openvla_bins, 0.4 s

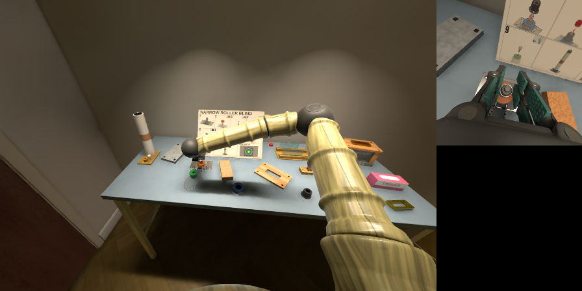R -105 58 869, 7 21 98, 99 7 -8, 25. Head -11 34. Camera 609, 0 -83 -56

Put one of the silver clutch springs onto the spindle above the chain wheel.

128 142 138 128 128 128 37 128 128
